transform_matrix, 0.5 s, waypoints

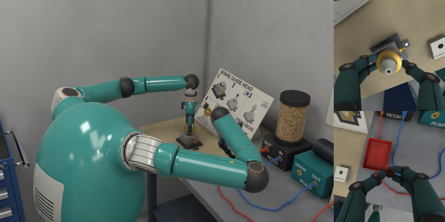R 450 -269 993, 43 -2 -90, -4 -100 1, 11, tips 0 -15 145, 12 14 146, -12 13 146. L 561 63 943, 1 0 -100, -75 -66 -1, 51, tips 0 35 146, 12 -33 147, -12 -33 147. Base. Camera -679 -1024 1868, 63 63 -45, 71 -70 1
right matrix: 0.904 -0.035 0.425 0.450 -0.029 -0.999 -0.022 -0.269 0.426 0.007 -0.905 0.993; gripper: 0.011; thumb: 0.000 -0.015 0.145; index: 0.012 0.014 0.146; middle: -0.012 0.013 0.146
left matrix: 0.663 -0.749 0.007 0.561 -0.749 -0.663 0.000 0.063 0.005 -0.005 -1.000 0.943; gripper: 0.051; thumb: 0.000 0.035 0.146; index: 0.012 -0.033 0.147; middle: -0.012 -0.033 0.147
base: 0.000 0.000 0.000

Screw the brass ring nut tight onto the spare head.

right matrix: 0.905 -0.035 0.425 0.450 -0.029 -0.999 -0.022 -0.269 0.425 0.007 -0.905 0.992; gripper: 0.000; thumb: 0.000 0.002 0.138; index: 0.012 -0.003 0.138; middle: -0.012 0.002 0.142
left matrix: 0.626 -0.779 0.007 0.562 -0.779 -0.626 -0.001 0.063 0.005 -0.005 -1.000 0.943; gripper: 0.033; thumb: 0.000 0.017 0.142; index: 0.012 -0.020 0.144; middle: -0.012 -0.020 0.144
